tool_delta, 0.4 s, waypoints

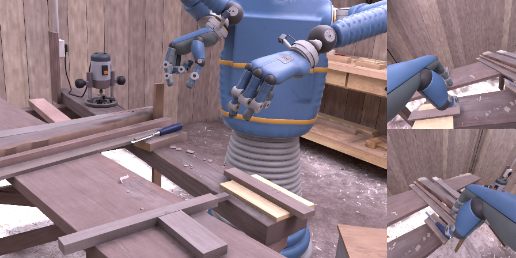R -33 296 1501, -12 91 -40, -97 -2 25, 24, tips 27 40 198, 28 110 200, 11 70 119, -19 65 106. L 155 309 1167, -41 91 3, 64 27 72, 25, tips 26 -39 198, 28 -110 200, 11 -70 119, -18 -65 107. Camera 510, 2 30 95, 100 -5 0

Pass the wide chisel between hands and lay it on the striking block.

done
